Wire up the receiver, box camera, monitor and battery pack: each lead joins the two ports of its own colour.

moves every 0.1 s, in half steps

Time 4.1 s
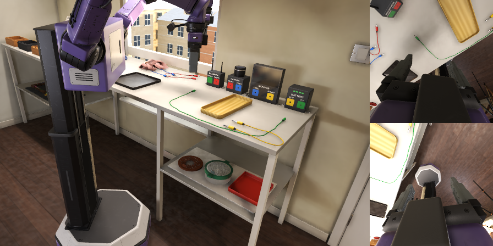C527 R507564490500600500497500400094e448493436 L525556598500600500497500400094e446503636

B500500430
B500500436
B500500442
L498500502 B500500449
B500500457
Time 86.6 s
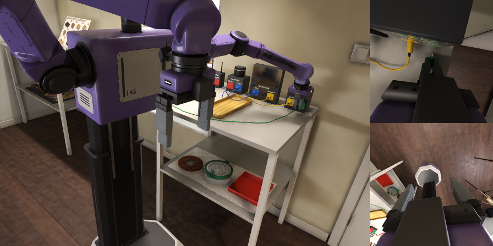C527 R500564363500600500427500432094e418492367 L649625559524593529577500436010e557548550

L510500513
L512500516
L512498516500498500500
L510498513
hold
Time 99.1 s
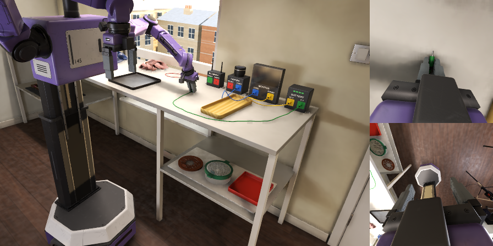C527 R448564461500600500447500415094e367492443 L516633625526591531577500436011e446546659

hold
hold
hold
L504494501
L507486507
L519474521498498502500
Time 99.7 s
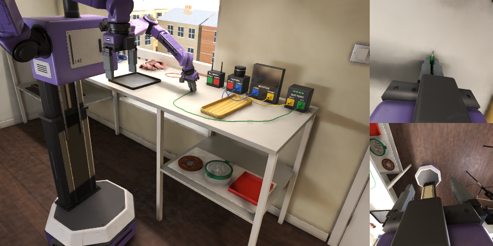C527 R448564461500600500447500415094e367492443 L517632626526592531577500436010e446546659

L532468538
L551468561498498502500
L566472577498500502500
L573480586
L571484587498500500500
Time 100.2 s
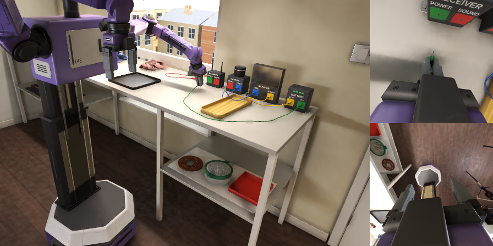C527 R448564461500600500447500415094e367492443 L529626640524593530577500437010e445546659

L561490574
L549492558
L532496540500500500500
L520498525
hold
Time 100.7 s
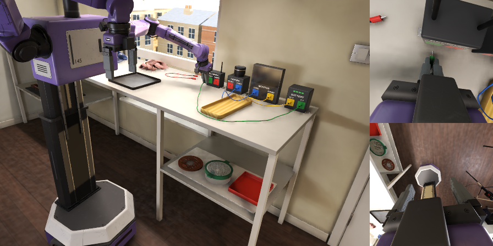C527 R448564461500600500447500415094e367492443 L537625650523593529578500437010e448547658

hold
hold
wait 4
L501498506
L504496512
L509494517
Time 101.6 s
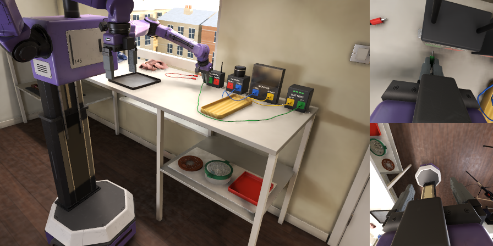C527 R448564461500600500447500415094e367492443 L538625651523593529578500437010e449547658

L511496519
L511498517
L508500513
L505498509
hold
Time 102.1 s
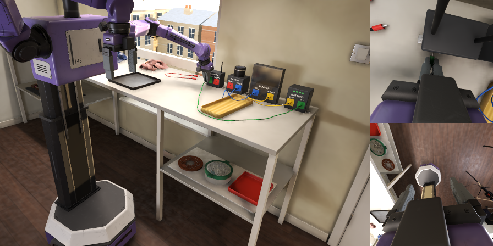C527 R448564461500600500447500415094e367492443 L539625654523593529577500437010e449547658

L503500504502500498500
L503500504
hold
hold
L505500507
L508500511
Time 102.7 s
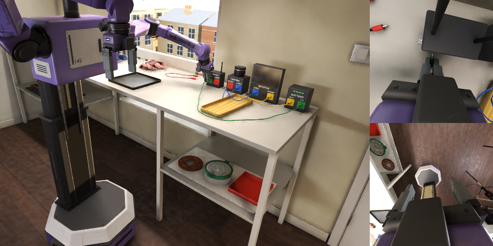C527 R448564461500600500447500415094e367492443 L540625654524593529577500437010e449547658

L513500518
L518500524504500497500
L518502524
L518502524
L518502524505500495500
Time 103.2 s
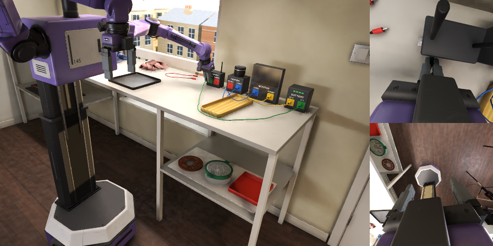C527 R447564460500600500447500415094e367492443 L541624656523593529577500437010e451548657

hold
hold
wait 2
L508502511
L503502508502500498500
L500502502
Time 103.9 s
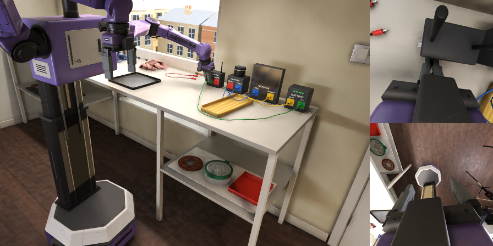C527 R447564460500600500447500415094e367492443 L541625656524592530577500436010e450548657

L498502498500500500500
L495502497
hold
hold
hold
L498498500500500500500
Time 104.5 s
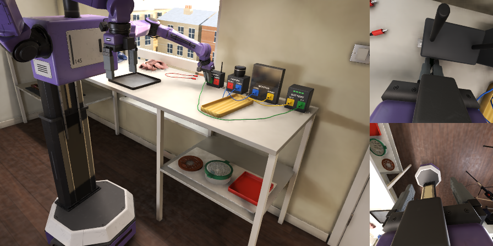C527 R448564461500600500448500415094e368492443 L541625656525592530577500436010e450548657

hold
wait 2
L500498498500500500520
hold
hold
L500500500
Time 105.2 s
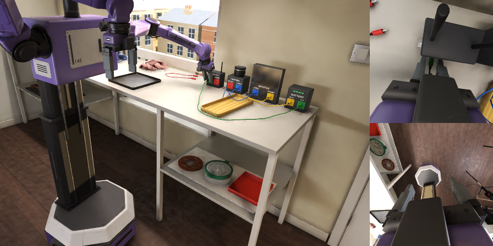C527 R448564461500600500447500415094e367492443 L541624656525592530577500436030e450548657

L500500500
L497494496500502500500
L493484493498506502500
L482470484498516502500
L468460474498524502500
L444460460500534500500
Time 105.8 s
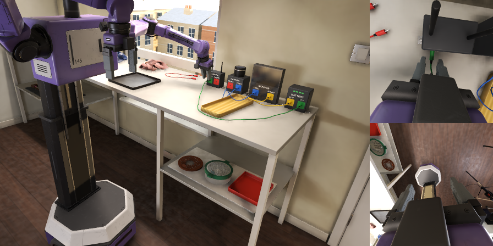C527 R448564461500600500447500415094e367492443 L538620653526593527571500429030e446547659

L422466449500540500500
L401478444500546500500
L391488445500550502500
L391496461500556502500
L400500482498562502500
